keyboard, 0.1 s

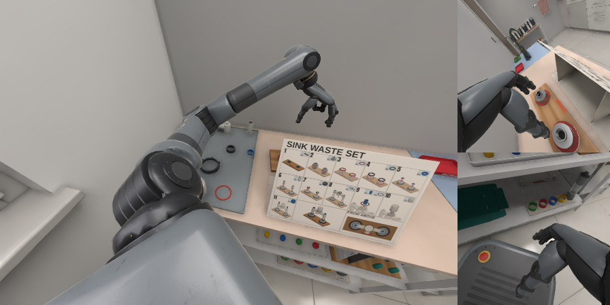R 151 983 -51, -52 85 9, 78 43 46, 96, tips 17 -13 122, 29 106 123, 6 107 125, -18 107 121. L 315 325 480, 4 100 -5, -98 5 21, 87, tips 17 5 124, 28 -99 125, 6 -99 125, -13 -40 67. Base. Head 54 46. Camera 1420, 0 72 70, 100 0 0

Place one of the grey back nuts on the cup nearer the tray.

L> a21 r9 q3 z9
